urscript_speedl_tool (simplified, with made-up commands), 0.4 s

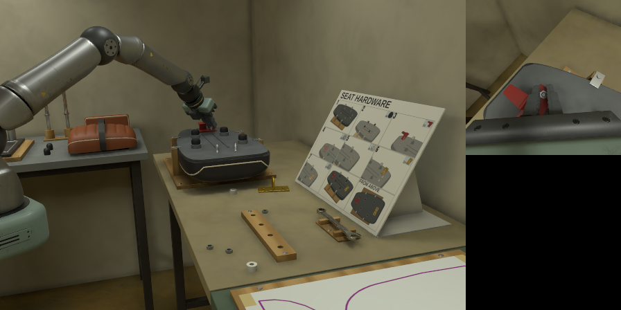R -89 294 1624, 38 75 54, 83 -1 -56, 12. Base. Camera 418, -1 25 97, 100 4 0

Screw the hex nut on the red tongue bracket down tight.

speedl(in_tool([0.005, 0.000, -0.002, -0.68, 0.00, 0.77]), a=5)
rq_move(193)
set_base([0.000, 0.000, 0.000])
